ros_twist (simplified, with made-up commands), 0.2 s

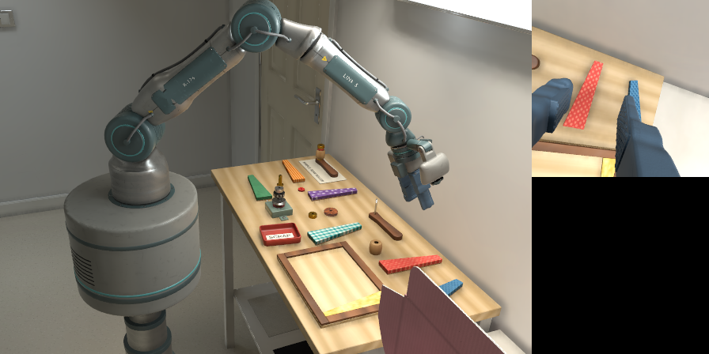R 496 -571 207, 24 -36 -90, -41 -88 24, 52. Base. Camera -595 -1108 844, 63 64 -45, 72 -70 1

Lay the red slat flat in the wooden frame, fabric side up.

twist: {linear: {x: -0.001, y: 0.002, z: -0.092}, angular: {x: 0.00, y: 0.00, z: 0.00}}
gripper: {position: 0.052}
cmd_vel: {linear: {x: 0.000, y: 0.000}, angular: {z: 0.00}}
